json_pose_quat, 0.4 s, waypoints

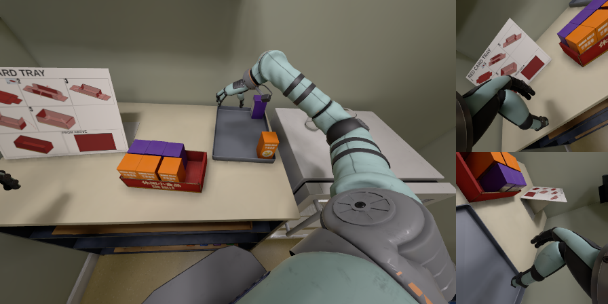R 577 -334 170, 30 -11 -95, 50 87 6, 73, tips 13 -3 104, 18 82 105, 3 82 105. L 477 289 162, 0 0 -100, -94 35 0, 49, tips 13 -9 104, 17 -71 105, 3 -70 105. Base. Head -30 43. Camera 135 -42 504, 53 -37 -76, -50 -86 7
{"right": {"position": [0.577, -0.334, 0.170], "rotation": [0.162, 0.259, 0.952, -0.012], "gripper": 0.073, "thumb": [0.013, -0.003, 0.104], "index": [0.018, 0.082, 0.105], "middle": [0.003, 0.082, 0.105]}, "left": {"position": [0.477, 0.289, 0.162], "rotation": [0.001, 0.571, -0.821, 0.000], "gripper": 0.049, "thumb": [0.013, -0.009, 0.104], "index": [0.017, -0.071, 0.105], "middle": [0.003, -0.070, 0.105]}, "base": [0.000, 0.000, 0.000], "head": [-0.527, 0.748]}

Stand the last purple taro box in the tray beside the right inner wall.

{"right": {"position": [0.624, -0.487, 0.163], "rotation": [0.251, 0.240, 0.936, -0.058]}, "left": {"thumb": [0.012, -0.009, 0.104], "index": [0.017, -0.070, 0.105]}}
